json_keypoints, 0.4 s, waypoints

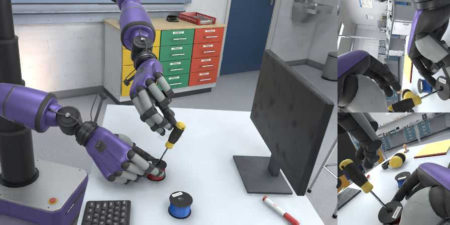R 859 -364 40, 73 43 -53, 55 -83 10, 33, tips 26 41 217, 26 123 219, 11 79 109, -18 75 98, -39 73 89. L 880 -327 195, 72 -28 -63, 16 96 -24, 56, tips 26 -41 218, 42 -123 220, 11 -123 219, -17 -70 116, -37 -68 104. Camera 1075 -1304 722, -18 88 -44, 97 23 8
{"right": {"points": [770.7, -415.0, 103.9, 843.8, -341.7, 37.7, 873.4, -385.8, 43.0], "thumb": [25.9, 41.1, 217.0], "index": [25.9, 122.7, 218.9], "middle": [11.1, 78.7, 109.5], "ring": [-17.8, 75.4, 98.2], "little": [-38.6, 73.0, 89.4]}, "left": {"points": [793.6, -292.9, 270.7, 886.5, -290.3, 185.9, 874.4, -362.8, 204.3], "thumb": [26.4, -40.9, 218.0], "index": [41.8, -122.9, 219.7], "middle": [11.0, -123.0, 219.2], "ring": [-17.4, -70.3, 115.8], "little": [-37.3, -68.5, 104.4]}}

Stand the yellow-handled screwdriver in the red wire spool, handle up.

{"right": {"points": [770.5, -415.0, 104.4, 847.9, -348.1, 38.9, 869.1, -379.6, 42.8], "thumb": [28.2, 66.2, 211.0], "index": [29.9, 97.7, 212.8], "middle": [11.1, 78.5, 109.4], "ring": [-18.2, 76.0, 97.8], "little": [-37.2, 72.2, 89.9]}, "left": {"points": [813.2, -300.8, 255.3, 905.5, -302.4, 171.6, 894.8, -366.7, 187.9], "thumb": [26.5, -47.1, 217.4], "index": [41.3, -119.3, 219.2], "middle": [11.0, -120.5, 218.7], "ring": [-17.4, -70.3, 114.8], "little": [-37.0, -68.8, 104.2]}}
